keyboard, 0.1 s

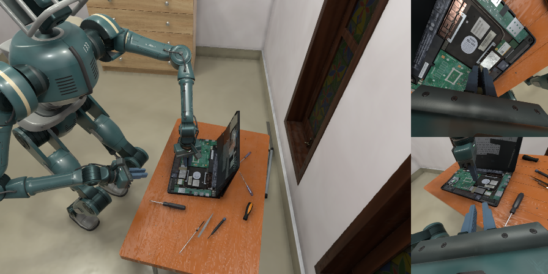R -207 934 704, 76 48 44, 50 0 -87, 14. L -32 998 816, 0 100 -1, -94 0 -34, 9. Base. Camera 1069, 4 71 70, 100 -5 0

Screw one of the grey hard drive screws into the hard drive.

L> r1 x9
